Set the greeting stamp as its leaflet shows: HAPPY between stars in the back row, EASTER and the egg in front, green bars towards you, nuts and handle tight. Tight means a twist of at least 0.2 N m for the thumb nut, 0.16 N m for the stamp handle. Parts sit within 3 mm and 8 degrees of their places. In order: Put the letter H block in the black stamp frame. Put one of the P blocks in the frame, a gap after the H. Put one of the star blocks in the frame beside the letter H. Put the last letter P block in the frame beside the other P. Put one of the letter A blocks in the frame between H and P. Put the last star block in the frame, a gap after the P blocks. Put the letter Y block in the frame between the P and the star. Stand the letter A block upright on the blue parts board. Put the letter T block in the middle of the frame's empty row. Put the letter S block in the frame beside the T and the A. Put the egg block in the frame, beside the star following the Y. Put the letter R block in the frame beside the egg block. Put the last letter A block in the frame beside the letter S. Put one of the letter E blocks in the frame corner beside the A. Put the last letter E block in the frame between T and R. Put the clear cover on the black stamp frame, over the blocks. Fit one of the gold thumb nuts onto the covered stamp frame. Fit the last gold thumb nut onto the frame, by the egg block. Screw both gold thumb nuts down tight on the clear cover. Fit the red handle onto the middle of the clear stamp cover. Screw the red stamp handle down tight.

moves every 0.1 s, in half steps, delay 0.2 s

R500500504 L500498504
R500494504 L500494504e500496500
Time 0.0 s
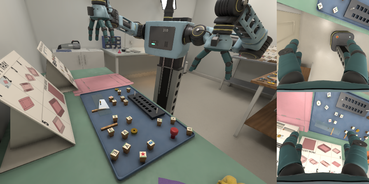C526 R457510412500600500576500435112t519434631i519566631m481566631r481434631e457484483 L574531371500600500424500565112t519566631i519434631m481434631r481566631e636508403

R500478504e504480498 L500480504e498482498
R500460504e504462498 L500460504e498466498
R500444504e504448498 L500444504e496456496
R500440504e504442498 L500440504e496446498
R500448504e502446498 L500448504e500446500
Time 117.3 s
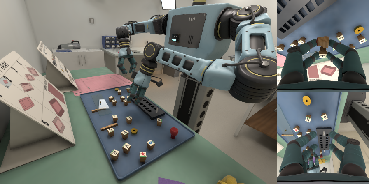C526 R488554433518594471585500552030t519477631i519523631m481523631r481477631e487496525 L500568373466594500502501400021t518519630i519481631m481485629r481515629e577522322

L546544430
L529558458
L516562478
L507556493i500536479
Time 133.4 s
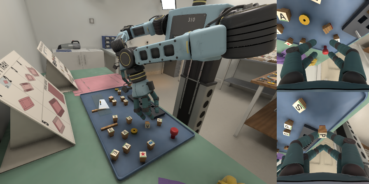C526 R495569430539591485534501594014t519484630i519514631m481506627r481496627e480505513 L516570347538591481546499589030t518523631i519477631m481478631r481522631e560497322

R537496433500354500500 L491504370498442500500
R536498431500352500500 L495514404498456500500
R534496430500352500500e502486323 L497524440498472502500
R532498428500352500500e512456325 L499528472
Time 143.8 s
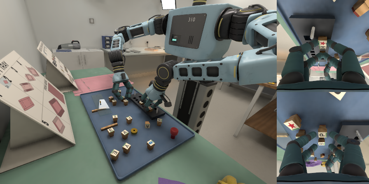C526 R485581402523590464584500555030t519477631i519523631m481523631r481478631e473507494 L518580380477591535416500446014t518514631i519484631m481494627r481505627e585506313

Li501521491m500509496r500491496
Rt500505500i500495500m500494500r500505500 Lt500491497i501516494m500506497r500493497
R500500500t500502499i500496499m500496499r500503499 L502500502t500497499i500506498m500502499r500498499
Rt500511496i500482494m500482494r500517494 Lt500501500i500499500m500499500r500501500
Rt500504500i500496500m500495500r500504500 Lt500503500i500497500m500497500r500503500
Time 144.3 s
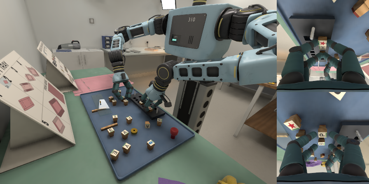C526 R485581402523590464584500555026t519479631i519521631m481521631r481479631e473507494 L518580380477591535416500446014t518514631i519484631m481494628r481506628e585506313

Rt500502501i500498501 Lt500505500i500495500m500495500r500505500
Rt500496502i500504502m500501503r500498503 Lt500508500i500492500m500489502r500511502
Rt500501500i500497499m500499500r500501500 Lt500506500i500495500m500488503r500512503
Rt500512495i500480492m500482492r500518493 Li500498500m500489503r500511503
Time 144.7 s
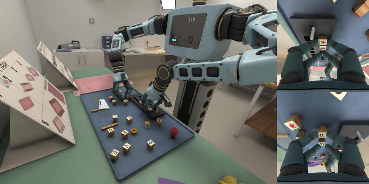C526 R485581402523590464584500555018t519483631i519517631m481514630r481486630e473507494 L518580380477591535416500446022t518518631i519480631m481490628r481509628e585506313

Rt500524489i500466481m500468481r500531482
Rt500526486i500463476m500466476r500534477 Lm500496501r500504501
Rt500525487m500473481r500527481 Lr500503500
Rt500524488i500465477r500526482
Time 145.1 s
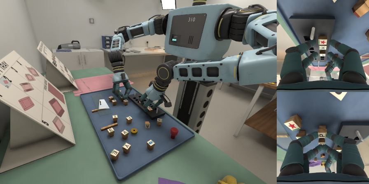C526 R485581402523590464584500555014t519484630i519514630m481504627r481494627e473507494 L518580380477591535416500446031t518523631i519476631m481479631r481521631e585506313

Rt500523489i500465478m500475482 Lm500499500
Rr500525483
L502498500
Rt500522489i500466479m500476483 L502484502
Rr500524484 L500468500500502500500
Rt500522490 L495452491500510500500
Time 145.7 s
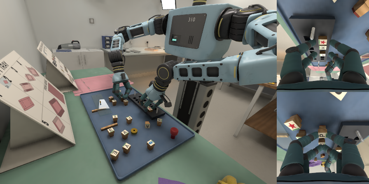C526 R485581402523590464584500555014t519485629i519514630m481504627r481494627e473507494 L518580380477591535416500446031t518523631i519476631m481477631r481523631e585506313

R502496502 L487444475500524500500
R502484502 L468452445498554500500
R502466500 L450468413498584498500
R508444499 L430482385500612498500
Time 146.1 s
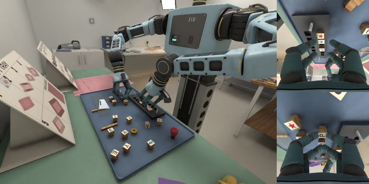C526 R485581402523590464584500555014t519485630i519514630m481504627r481494627e473507494 L517573378480591537412500452031t518523631i519476631m481477631r481523631e586504313

R518430496 L420490366502630500500
R547432487i500467480m500477484 L417492361504638500500
R580446477 L422494364504634502500
R609470467502502500500 L439502388502610502500
